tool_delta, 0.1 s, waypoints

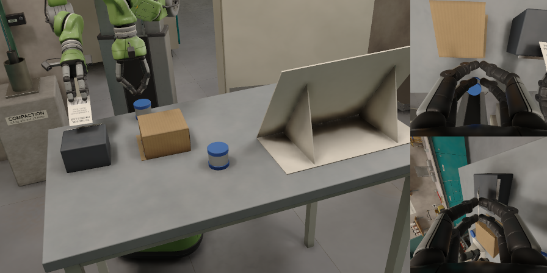R -395 480 1049, 18 60 -78, -13 80 59, 0, tips 19 -6 146, 18 6 146, -18 6 147, -18 -6 147. L -235 479 1086, 3 99 -10, -97 0 -25, 0, tips 19 8 146, 18 -6 147, -18 -10 146, -18 10 146. Base. Camera 635, -4 52 86, 100 8 0

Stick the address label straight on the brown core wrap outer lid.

R500500500500501501501t500508497i500490495m500488494r500514494 L500501500500500500501t500497500i500501499m500503500r500497500 B500500500
